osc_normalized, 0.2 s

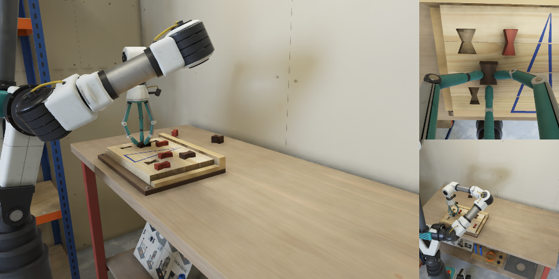R 431 -63 918, 0 -1 -100, -62 -78 1, 23, tips 0 -19 199, 14 9 199, -16 9 199. Base. Camera -182 -1017 1215, 69 68 -26, 70 -71 -2

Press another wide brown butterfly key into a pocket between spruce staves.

[0.144, 0.078, 0.074, 0.008, -0.002, 0.105, 0.54, 0.000, -0.057, 0.000, 0.059, 0.036, 0.000, -0.053, 0.029, 0.000, 0.000, 0.000, 0.000]
